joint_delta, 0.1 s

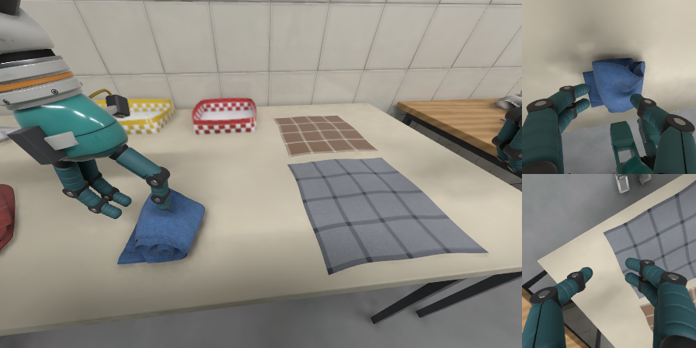R joints 62 90 -61 120 91 -79 -25, 368 -355 927, 0 -1 -100, 33 94 -1, 45, tips 0 -31 146, 12 30 147, -12 30 147. L joints 77 67 -84 121 -98 66 -22, 362 179 854, -1 -13 -99, -7 -99 13, 56, tips 0 38 145, 12 -35 147, -12 -35 147. Torso joints 484. Base. Head 0 40. Camera 193 0 1050, 77 0 -64, 0 -100 0

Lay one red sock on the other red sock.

R500500500500500500500501t500500500i500500500m500500500 L550470500515505579557508t500505501i500493500m500493500 B500500500 E500500
